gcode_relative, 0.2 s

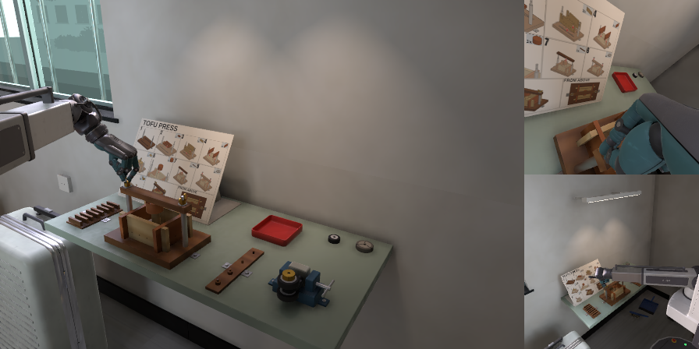R 646 350 174, 0 1 -100, 64 -76 0, 0, tips 9 42 120, 21 40 115, 8 56 123, -8 28 65, -17 31 56. Base. Camera 55 -609 597, 74 57 -36, 61 -79 2

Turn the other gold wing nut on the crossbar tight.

M100 (thumb) -3.9 -7.6 10.0
M100 (index) 0.8 2.0 1.8
M100 (middle) 1.0 5.0 4.5
